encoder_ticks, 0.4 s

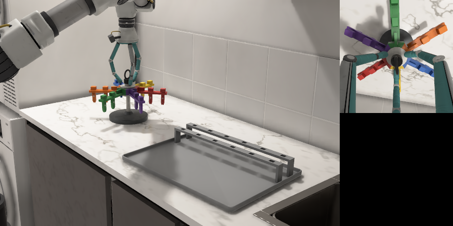R joints 124 12 -128 74 -51 74 151, 587 17 152, 0 1 -100, 27 96 1, 45, tips 0 -30 199, 25 14 199, -25 15 199. Torso joints 352. Base. Camera -357 -1445 588, 59 75 -31, 79 -62 0
3454,2186,596,2886,1471,2888,3768,45,0,-30,199,25,14,199,-25,15,199,352,0,0,2048

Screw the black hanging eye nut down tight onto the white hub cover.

3483,2187,610,2868,1489,2930,3757,55,0,-34,199,29,17,199,-29,17,199,352,0,0,2048
